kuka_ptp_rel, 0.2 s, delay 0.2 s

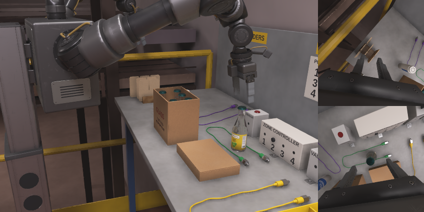R joints 124 36 -129 95 -67 17 -21, 586 -346 209, 15 -3 -99, -25 -97 0, 86. L joints 146 41 -126 125 -73 11 4, 499 335 321, 40 13 -91, 32 -95 0, 35. Torso joints 749. Base. Camera -98 -1064 504, 42 84 -33, 89 -45 0

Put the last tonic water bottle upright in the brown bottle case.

R: PTP_REL {A1 -1.45, A2 0.06, A3 0.04, A4 0.12, A5 0.83, A6 -1.21, A7 0.36}
L: PTP_REL {A1 -0.07, A2 -0.12, A3 0.01, A4 -0.11, A5 0.02, A6 0.02, A7 0.00}
L: GRIP(34.5)
